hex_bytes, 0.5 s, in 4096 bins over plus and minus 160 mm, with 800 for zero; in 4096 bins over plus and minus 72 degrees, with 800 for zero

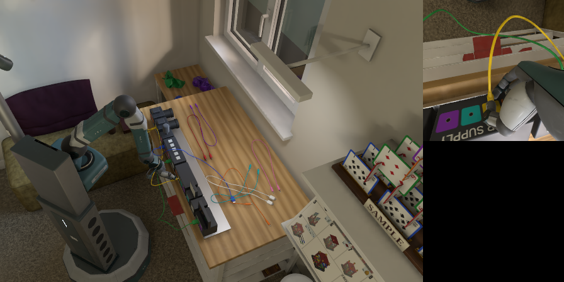R -137 1518 1050, 87 42 -24, -27 83 48, 1, tips 18 35 107, 19 56 108, 7 45 63. Base. Camera 2351, 3 75 66, 100 -4 0

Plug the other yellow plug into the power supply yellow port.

7C68038337FF7F980AFFF800800800800800800800800800800800800
